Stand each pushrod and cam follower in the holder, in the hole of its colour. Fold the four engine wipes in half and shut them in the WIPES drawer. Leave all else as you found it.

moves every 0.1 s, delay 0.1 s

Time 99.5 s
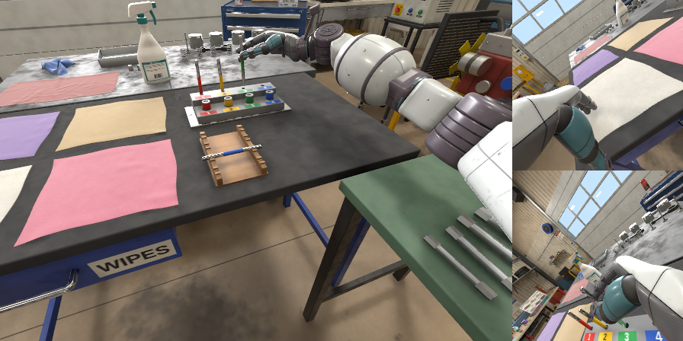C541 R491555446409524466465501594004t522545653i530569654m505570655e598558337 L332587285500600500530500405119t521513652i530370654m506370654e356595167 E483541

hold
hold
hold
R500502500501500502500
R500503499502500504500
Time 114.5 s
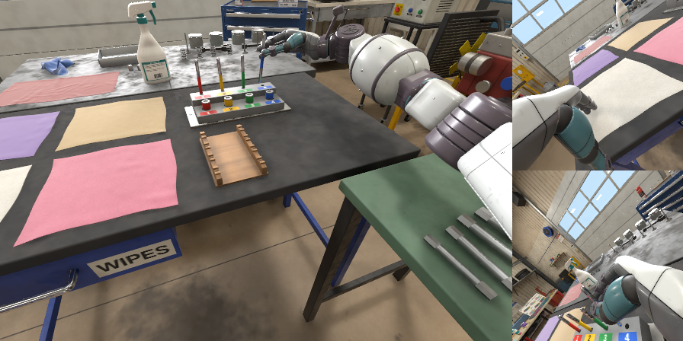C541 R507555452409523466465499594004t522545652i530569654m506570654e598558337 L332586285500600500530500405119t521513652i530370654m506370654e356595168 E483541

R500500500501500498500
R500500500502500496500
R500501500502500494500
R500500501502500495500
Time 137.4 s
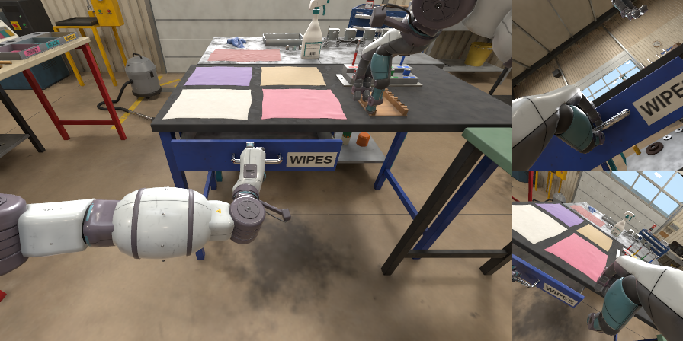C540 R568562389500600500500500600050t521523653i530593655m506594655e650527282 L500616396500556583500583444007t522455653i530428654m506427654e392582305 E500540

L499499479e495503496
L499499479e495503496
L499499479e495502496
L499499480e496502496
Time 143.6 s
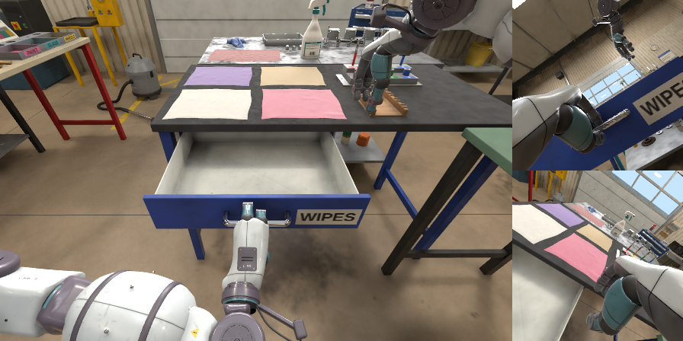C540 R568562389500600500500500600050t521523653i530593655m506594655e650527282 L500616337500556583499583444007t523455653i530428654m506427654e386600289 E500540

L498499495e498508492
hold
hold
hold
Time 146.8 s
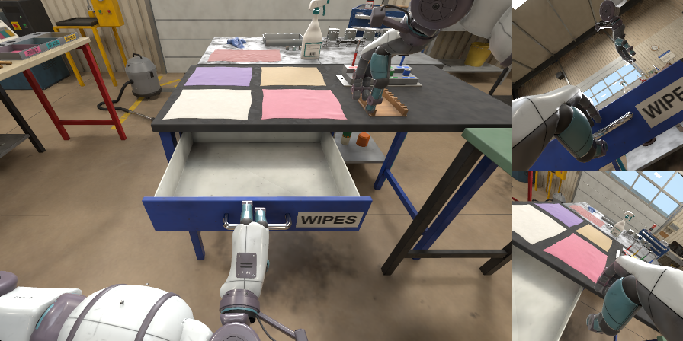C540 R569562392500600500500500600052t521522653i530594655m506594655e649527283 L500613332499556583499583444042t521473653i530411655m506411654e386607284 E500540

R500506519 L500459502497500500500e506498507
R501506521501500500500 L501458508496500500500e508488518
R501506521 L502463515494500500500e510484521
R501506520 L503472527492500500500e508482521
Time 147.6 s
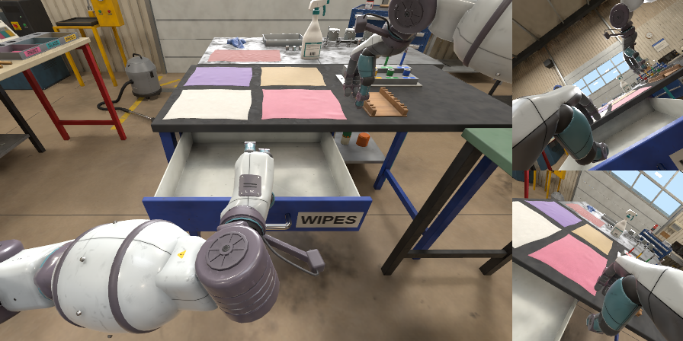C540 R569567409500600500499500600053t521522653i530594655m506594655e641528292 L502587347499571570500570429052t521478653i530406655m506405654e392599295 E500540

R501506520 L506484544491500500500e510482517
R500506520 L506485544491500499500e511482516
R500505520 L505485544490500499500e512482516
R500505520502500500500 L505485545490501500500e514482517
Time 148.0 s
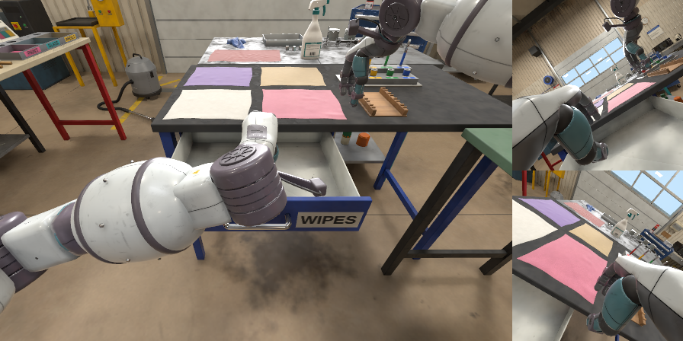C540 R569570418500600500499500600053t521522653i530594655m506594655e636530297 L505581366499581559501559419052t521478653i530406655m506405654e397591303 E500540

R501506520 L506487545490501500500e515483516
R501507520 L506492546491500500500e517485515
R501505521 L505497547492500499500e517487513
R501506520 L505501547492500499500e517489512
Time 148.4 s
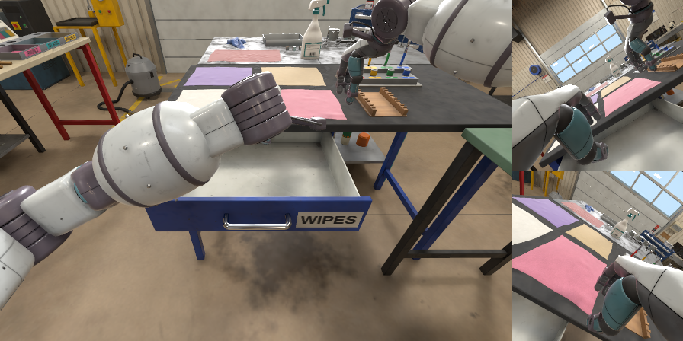C540 R569572427500600501499499600053t521522653i530594655m506594655e631531302 L507576385499589545500545411052t521478653i530406655m506405654e404583310 E500540

R500505520 L505502547493500500500e519489512
R500506520 L505503547493500500500e521488512
R501506521 L506504547493500500500e523488512
R501506521 L505503547493500500500e525486512
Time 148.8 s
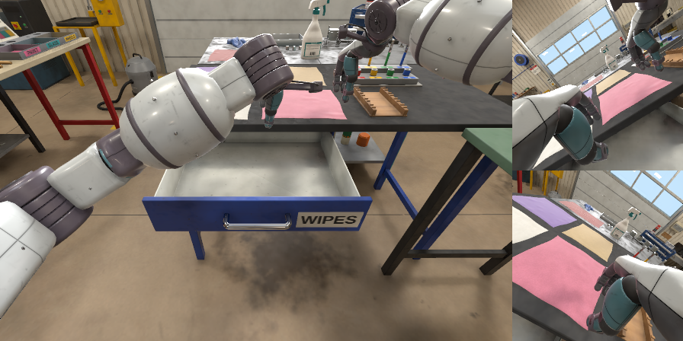C540 R569575435500600501499499600053t521522653i530594655m506594655e624532307 L509576404500595533500533405052t521478653i530406655m506405654e413578316 E500540

R501506520 L505504547493500500500e527485512
R500506520 L505503548493500499500e530483512
R501506520 L505504547493500500500e532479512
R501506520 L505504547493499500500e533472512
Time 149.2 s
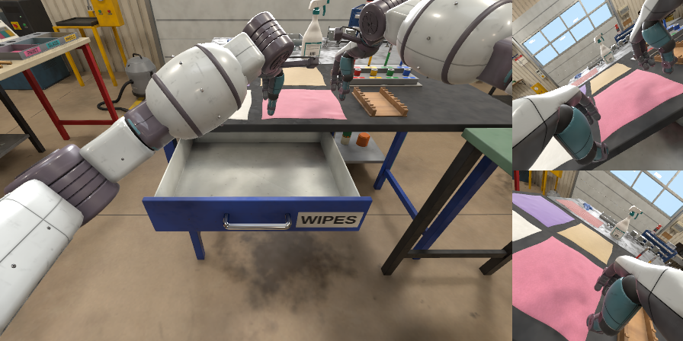C540 R569578445500600501499499600053t521522653i530594655m506594655e616533312 L512578424500598520500520402052t521478653i530406655m506405654e425570322 E500540

R500506519502501500500 L505503547494499500500e537470511
R500508517 L504503545494500500500
R501509514 L504503542495500500500
R500511511 L504506537496499501500
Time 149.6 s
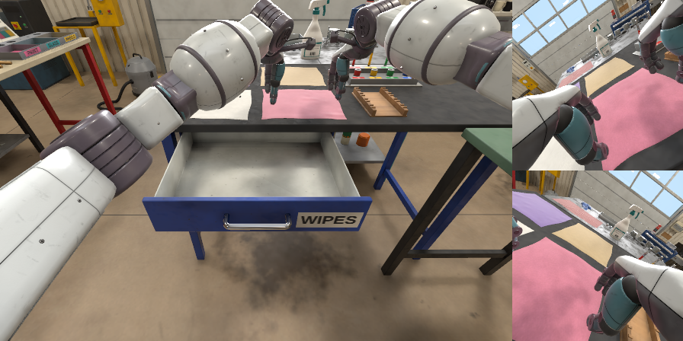C540 R570581453500600502500498600053t521522653i530594655m506594655e607535317 L514579443500600507500507400052t521478653i530406655m506405654e443557327 E500540

R501512508 L503511531498499501500
R500512506 L502514522499500501500e534479498
R500510505 L499517515e520486498
R500507504 L497514510e510494498
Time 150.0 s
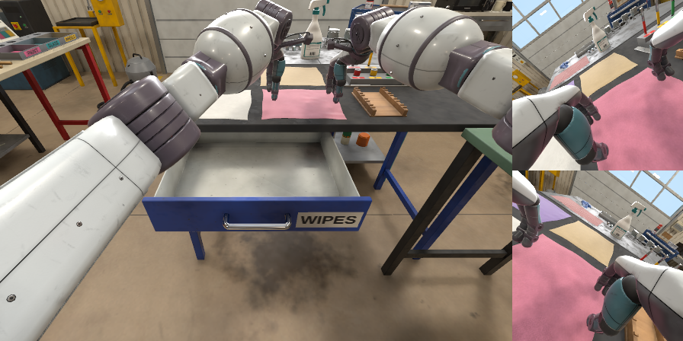C540 R570586457500600502500498600053t521522653i530594655m506594655e602537319 L516583455500600500500500400052t521478653i530406655m506405654e464545327 E500540

R500503502 L498510506502499500500e503499500
R500502501 L498506503
L499503502
hold
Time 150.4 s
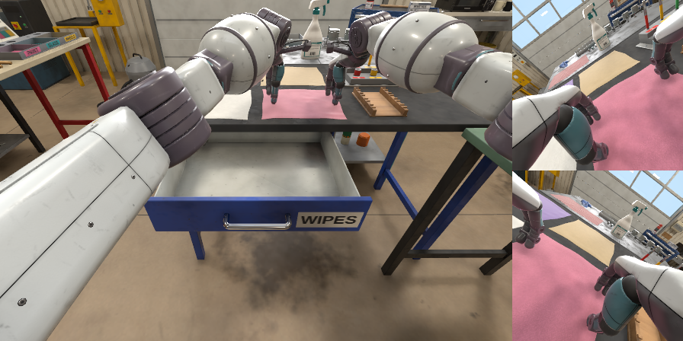C540 R570588458500600502500498600053t521522653i530594655m506594655e601539320 L515587458500600502501502400052t521478653i530406655m506405654e467543327 E500540

hold
hold
R499502500 L499502500
R499505500 L500505500
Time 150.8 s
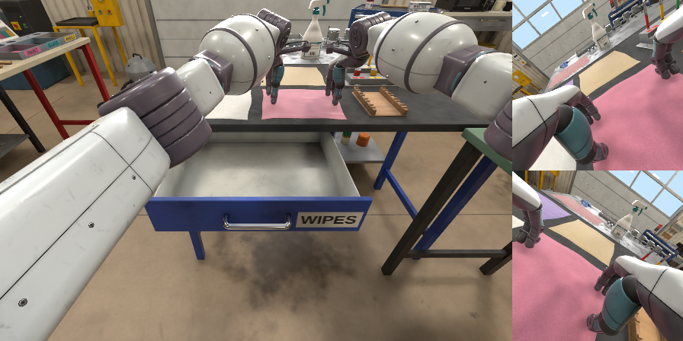C540 R570588458500600502500498600053t521522653i530594655m506594655e601539320 L515587459500600502501502400052t521478653i530406655m506405654e467543327 E500540

R500507500 L500508500
R501507500 L500509500
R500506500 L500507500
R500505500 L500504500
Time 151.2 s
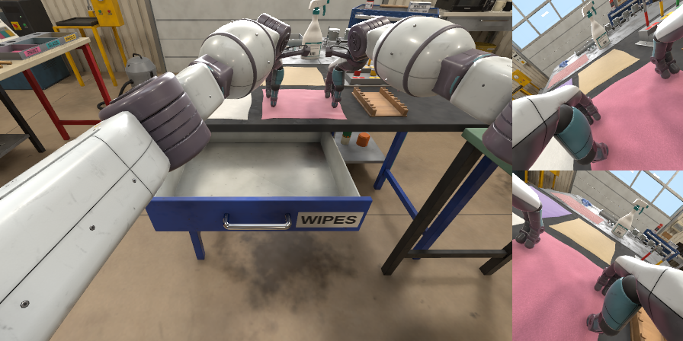C540 R570590458500600502500498600053t521521653i530594655m506594655e601540320 L515590458500600502501502400052t521478653i530406655m506405654e467545327 E500540

L500504501
Lt500502500
Rt501499501
L500505501
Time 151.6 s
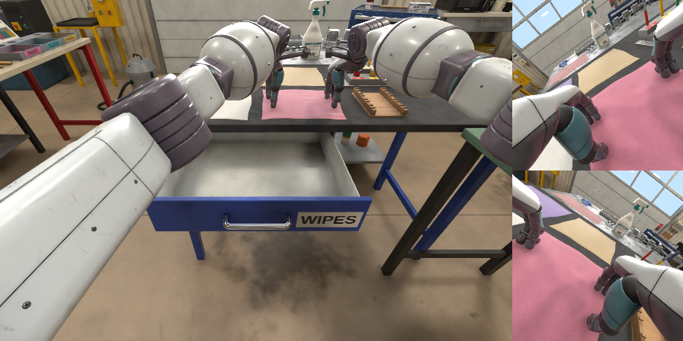C540 R570590458500600502500498600052t521522653i530594655m506594655e601540320 L515591459500600502501502400051t521477653i530406655m506405654e467545327 E500540

R500505501 Lt501502501
hold
hold
Lt500503501
Rt501498501 Lt500504501
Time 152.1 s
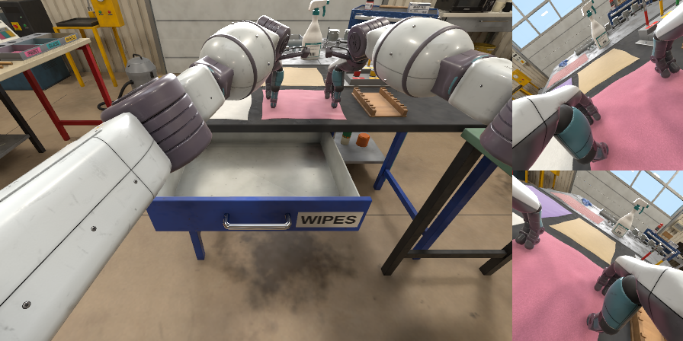C540 R570590458500600502500498600051t521523653i530594655m506594655e601540321 L515591459500600502501502400051t521477653i530406655m506405654e467545327 E500540

L500505502
Rt501497500
Lt500505500
hold
R500505501500500500500 L501505502500500500500t500505500
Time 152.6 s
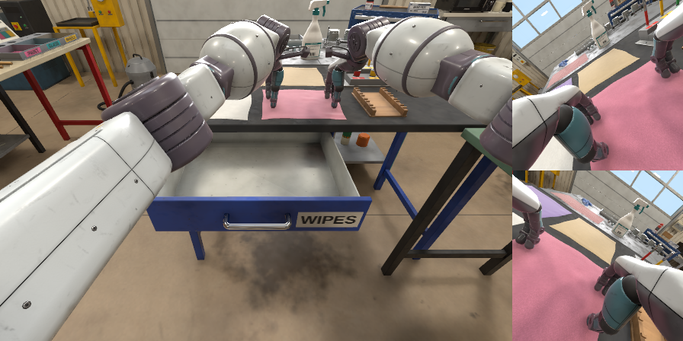C540 R570590458500600502500498600052t521522653i530594655m506594655e601540321 L515590459500600501501501400051t522477654i530406655m506405654e468545327 E500540

R500505501499500500500t501497500 L501505502499500500500t500505500
R500505502499500500500
R500505501499500500500 L500504501499500500500t500505500
Rt502497501 L500504501
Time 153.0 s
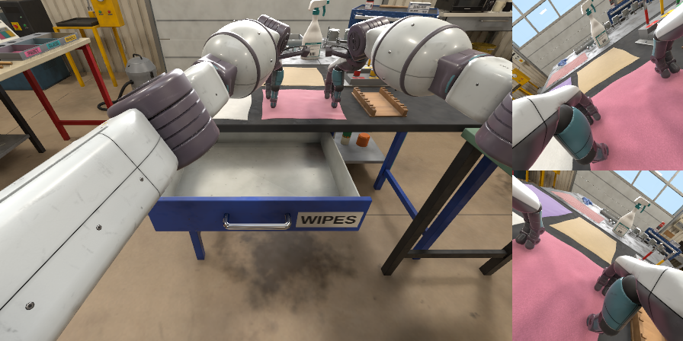C540 R570590458500600500500500600052t521522653i530594655m506594654e599540321 L515591459500600500501500400052t521478653i530406655m506406654e470543327 E500540

R500505501499500500500
Lm499500501
L500505501
R500505500 Lt500502501
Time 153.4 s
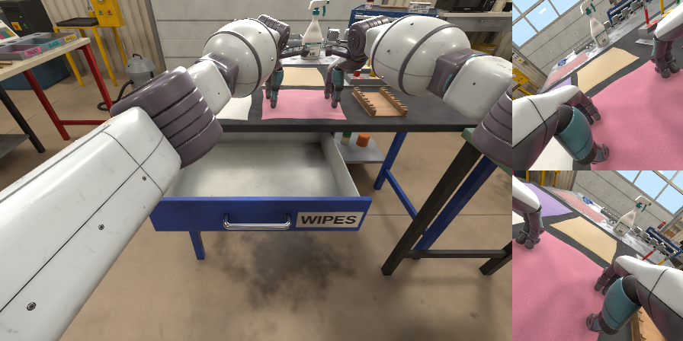C540 R570590458500600500500500600052t521522653i530594655m506594654e598540321 L515591459500600500501500400054t521480653i530406655m506406654e472542327 E500540

hold
hold
Lt500501500
Rt501498500 Lm500500501
Rt500503500i500496500m500497501 L500506501499500500500t500496500i500504500m500504500
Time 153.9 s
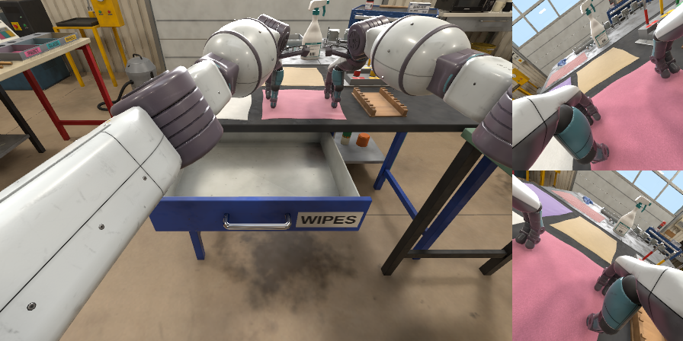C540 R570590458500600500500500600052t522522653i530594655m506594654e598540321 L515591459500600500500500400053t521479654i530406655m505406655e472542327 E500540

Rt500505500i500495500m500496500 L500506501498500500500t500495500i500505500m500505500
Ri500495500m500495500 Lt500494500i500505500m500505500
R500505500499500500500t500505500i500495500m500499500 L500505500t500494500i500505500m500501500
Rt500505500i500495500 Lt500495500i500505500
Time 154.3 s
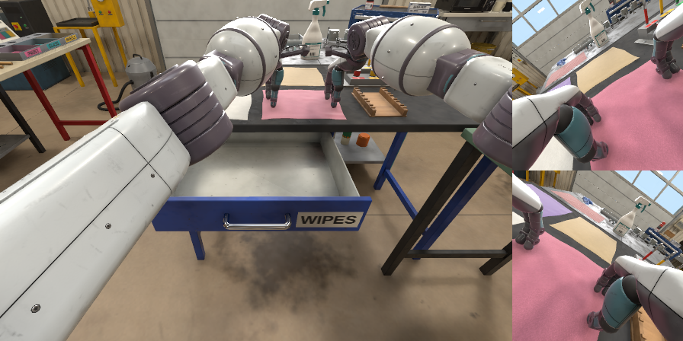C540 R570590459500600500500500600045t522526654i530589655m506593654e598540321 L515591459500600499500499400046t521475654i530410655m505407655e475540326 E500540

R500505500t500504500i500495500m500500501 Lt500495500i500505500
Rt500505500i500495500 Lt500494499i500506500
Rt500505500i500495500 Lt500493499i500506500
R500506500t500505500i500494500 Li500502499
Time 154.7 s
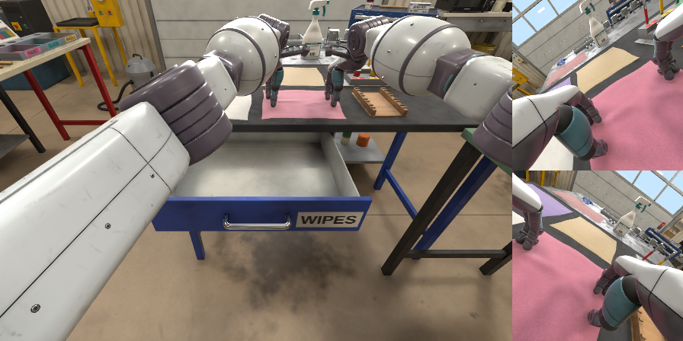C540 R570590458500600500500500600038t522531654i530584655m506594655e598540321 L515590459500600499500499400040t521470653i529413655m506407654e475540326 E500540

Rt500505500i500494500 Lt500496500i500501499
R500506500t499505500i500497500 Lt500497500m500499500
R500506500t499505500i500498499m500501500
Rt500505500 Lt500497500i500501500
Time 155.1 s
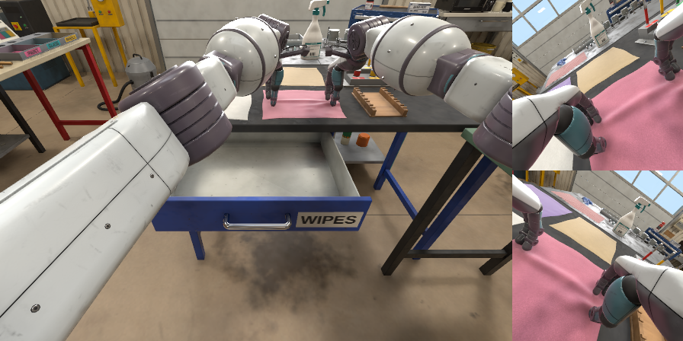C540 R570590459500600500500500600031t522536654i530583656m506593655e599540321 L515591459500600499500499400035t522465653i530413655m506407654e475541326 E500540

Rt500505500
R500505500t500506500 Lt500497500
Rt500506499 L500506500t500497500i500501500
Rt500507499
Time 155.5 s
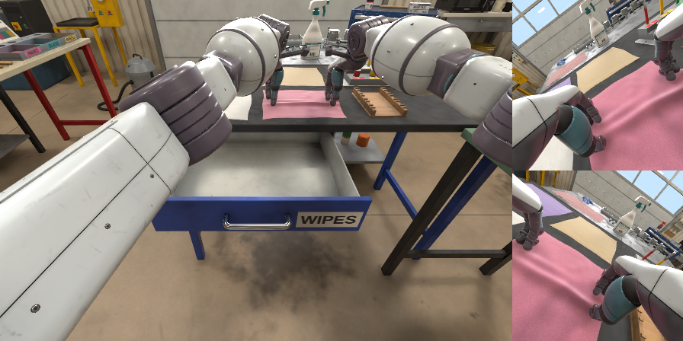C540 R570590458500600500500500600028t521540654i530582655m506595655e598540321 L515591459500600499500499400033t522463653i530412655m506407654e475541326 E500540

Rt500507499 Lt500497500
L500505500t499497500
R500506501t500504500
Rt500504500 Lt500496500
Rt500505499 L500506500t500496500
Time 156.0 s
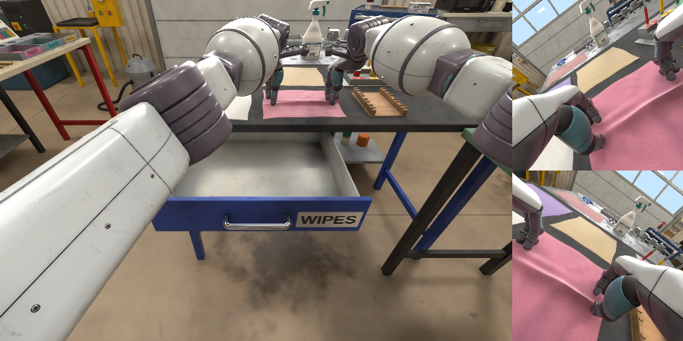C540 R570590458500600500500500600022t521546654i530581655m506594654e598540321 L515591459500600499500499400030t522460653i530412655m506407654e475541326 E500540

Rt500506499 Lt500496500
Rt500506499 Lt500495500
R500505501 Lt500494499
Rt500503500 L500506501t500494499
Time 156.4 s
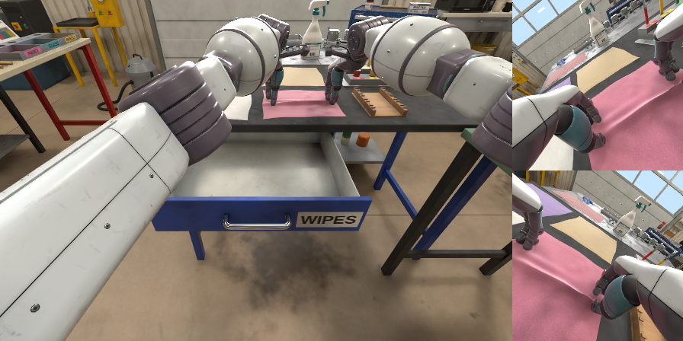C540 R570590458500600500500500600017t522550653i530581654m506594654e598540322 L515591459500600499500499400029t522458654i530412655m506406654e475541326 E500540

Rt500504500 Lt500492497i500506499m500502500
Rt501510496i500493498m500496499 Lt502482494i500513497m500506499
R500505501t502520491i500486496m500492498 Lt503475489i500519495m500509498
Rt503526487i499482494m500490497 L500505500t503476490i500518495m500509498
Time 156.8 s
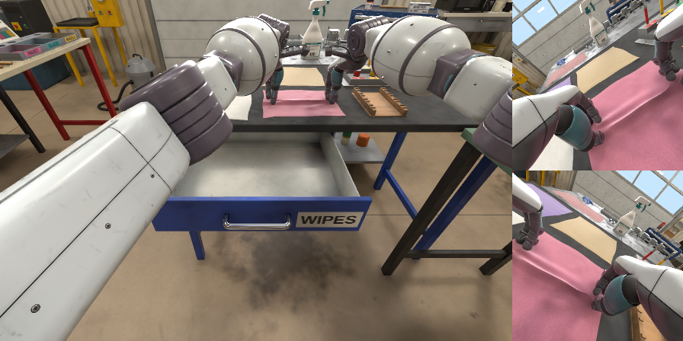C540 R570590458500600500500500600012t522555653i530580654m506594654e598540321 L515591459500600499500499400020t522451652i529415654m506408654e476540326 E500540

Rt502521490m500491498
R500504500 Lt501488495i500510497m500503499
Ri500485495 Lt501488495i500512497m500502500
Rt503520490i500484495m500498500 Lt501488495m500502500
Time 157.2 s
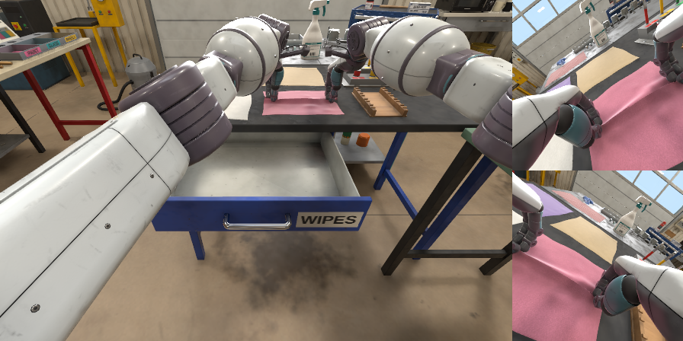C540 R570591458500600500500500600000t522561650i529577653m506585652e598540321 L515591459500600499500499400000t523439648i530422653m506417652e475541326 E500540

R501503501 Lt501487494i499513496m500502500
R500502501 L500503500t501487494i499514496m500503500
R500500500 L500501500
R500497500500500500500 L499499499500500501500t502487494
R501493500501500500500m500498500 L499495499501500500500i500515495m500502499e483501504
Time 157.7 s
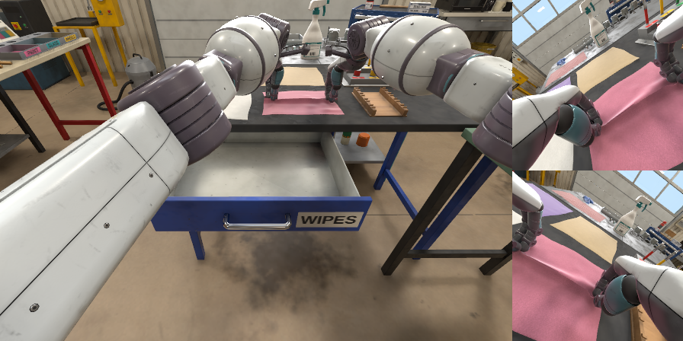C540 R570590458500600499500501600000t521562650i530577653m506584652e598540321 L515590459500600499500499400000t522435647i530424653m506420652e475540326 E500540

R500489499t503520491 L499492499501500500500e484497502
R500487498501500500500 L500487498501500500500t503490496e488495502
R501487498501500500500i500483495 L500486497501500500500m500501500e487496502
R501487499501500500500 L500487498501500500500e488495501
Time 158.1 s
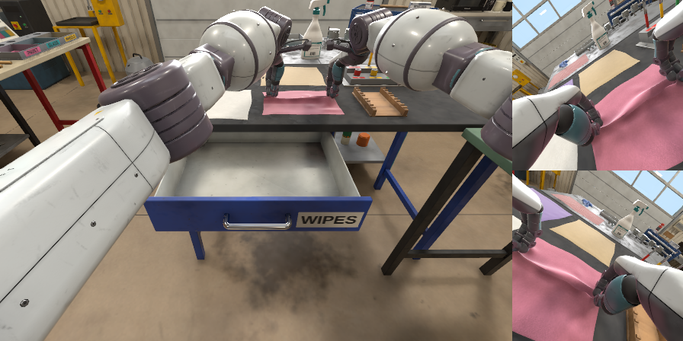C540 R570585458500600501500499600000t521563650i530578654m506583652e600538320 L515586458500600501501501400000t521433646i530424653m506421651e469540327 E500540

R499489499501500500500t504519491i499482494 L500490499501500500500t500516507i499498501m500497503e490495500
Rt504519491m501498500 L499495500t500515507i499501501m500500503
R500499500 L500498500
Ri499482494 Li500503501m500504501
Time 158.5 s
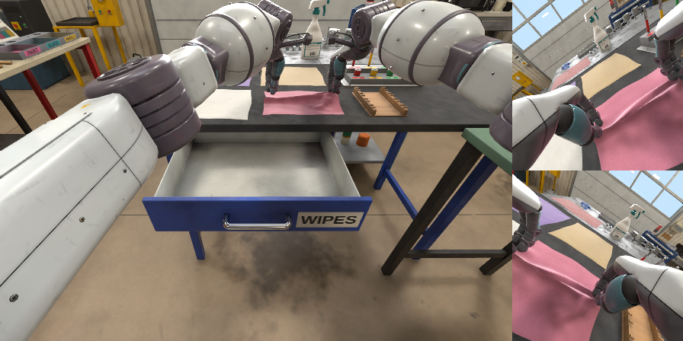C540 R570582457500600502500498600000t519565649i530577654m506583652e602536320 L515582458499600502501502400003t521445653i530424654m506420654e465538328 E500540

Li500504500m500505500
Rm500498499 Li500505500m500505500
Li500506500m500506500
Li500505500m500505500
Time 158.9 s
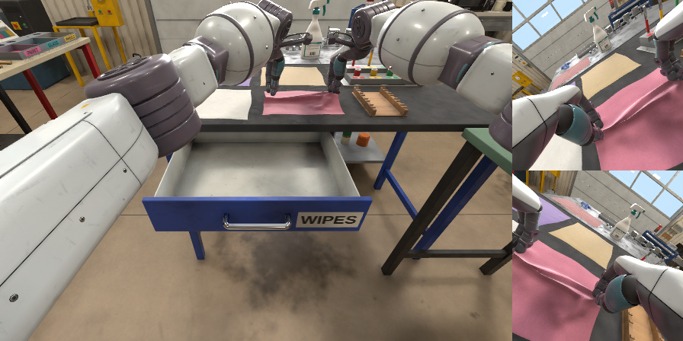C540 R570582457500600502500498600000t519565649i530576654m506582652e602536320 L515582458499600502501502400001t521448654i530429655m506426655e465538327 E500540

Li500506500m500506500
Rt506518492 Lm500506500
Lm500506500
Lt501499499i500501499m500501499
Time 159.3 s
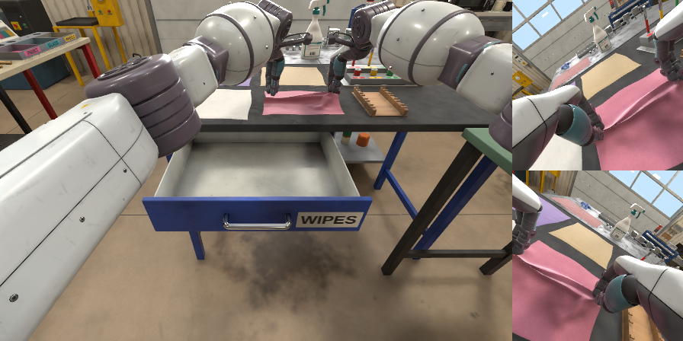C540 R570582457500600502500498600000t519566649i530576654m506582652e602536320 L515582458499600502501502400000t521449654i530433655m506433655e465538327 E500540

Rt506518491i499481493 L500501500t501505500i500494501m500494500
Rm500497499 L500502501t501512500i500488501m500487500
L500504501t501514500i500489499m500487500e502497500
L500505501t500515500i500487499m500487500e502497501
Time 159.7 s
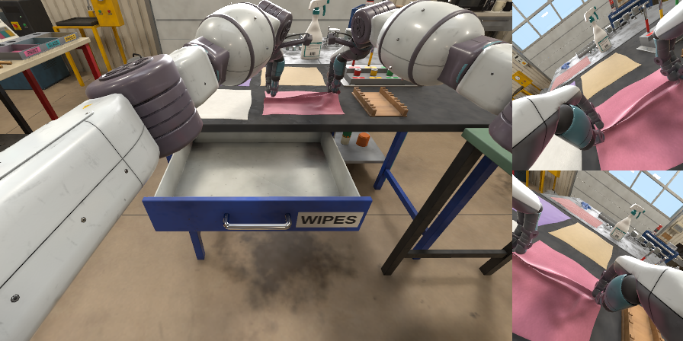C540 R570582457500600502500498600000t519568649i530572653m506583652e602536320 L515583458500600502501502400010t522456654i530426656m506426655e465538327 E500540

L500506502t500510499m500492500
L501509501
L501510501499500500500
Rt507515493 L500510502
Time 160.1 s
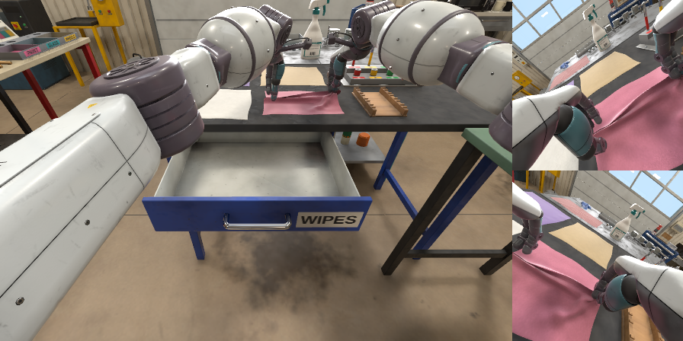C540 R570582457500600502500498600000t517569648i531572653m506583653e602536320 L515586458499600502501502400032t522468653i530416655m506416655e466538327 E500540

L501508502
L501506502
L500504501
L500503501
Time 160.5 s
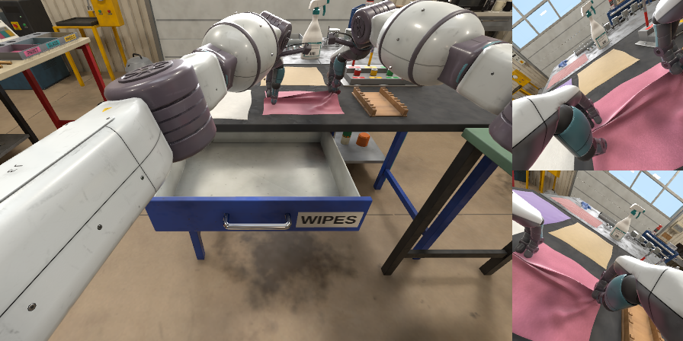C540 R570582457500600502500498600000t517569648i531572653m506583653e602536320 L516589459500600501500501400032t522468653i530416655m506416655e471539327 E500540

hold
L500500500499500499500
hold
L500500500500500500500
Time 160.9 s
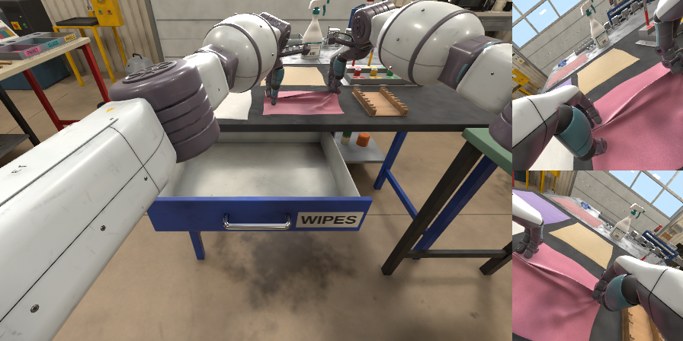C540 R570582457500600502500498600000t517569648i531572653m506583653e602536320 L515589459500600500501500400032t522468653i530416655m506416655e472539326 E500540

hold
hold
hold
L500501500
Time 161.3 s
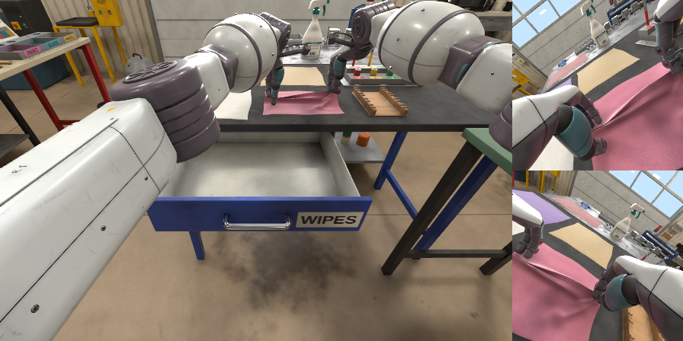C540 R570582457500600502500498600000t517569648i531572653m506583653e602536320 L515590459500600500501500400032t522468653i530416655m506416655e472539326 E500540

L500502500
L500503500
L501503500
L500503500
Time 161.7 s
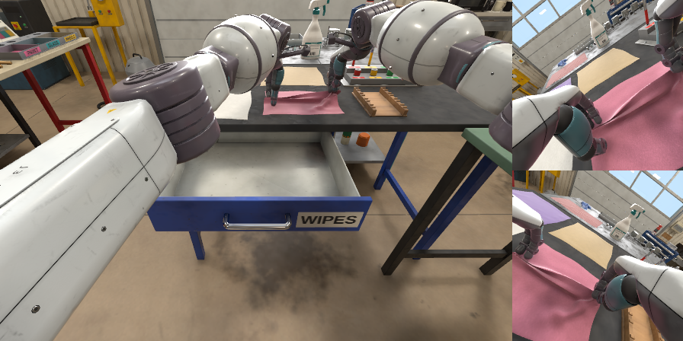C540 R570582457500600502500498600000t517569648i531571653m506584653e602536320 L515590459500600500501500400032t522468653i530416655m506416654e472539326 E500540

hold
L500503500
Lt500500501
hold
hold
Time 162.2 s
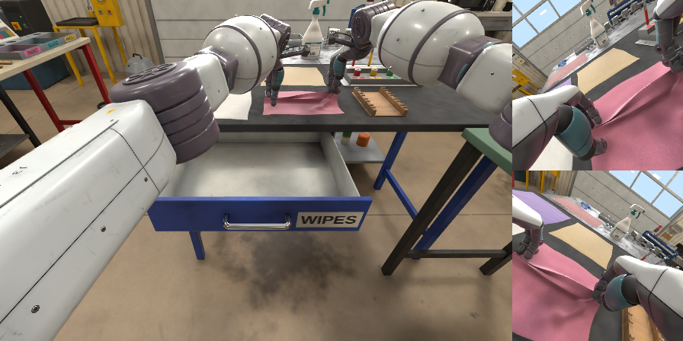C540 R570582457500600502500498600000t517569648i531571653m506583653e602536320 L516590459500600501500501400032t522468653i530416655m506416654e472540326 E500540

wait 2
Lt500501500
hold
Lt499502500
hold
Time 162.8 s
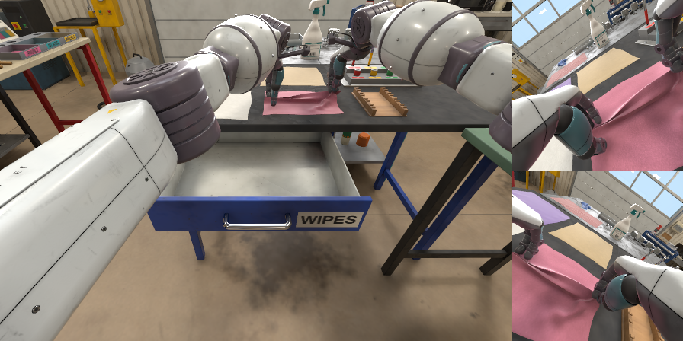C540 R570582457500600502500498600000t517569648i531571653m506583653e602536320 L516590459500600500501500400031t521467653i530416655m506416654e472539326 E500540

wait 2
Lt500502500
Rt505486505i499503501m500502502
Rt505482505i499500501m500499502 Li500501499
Ri499499501 Lt500502500
